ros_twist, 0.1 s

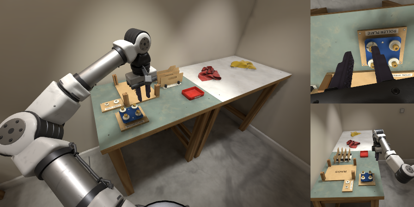R 672 149 196, 7 -1 -100, -71 71 -6, 30. Base. Camera 254 17 510, 76 15 -63, 19 -98 0

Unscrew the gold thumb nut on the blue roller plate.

twist: {linear: {x: 0.085, y: 0.088, z: -0.151}, angular: {x: 0.13, y: 0.11, z: -2.02}}
gripper: {position: 0.030}
cmd_vel: {linear: {x: 0.000, y: 0.000}, angular: {z: 0.00}}
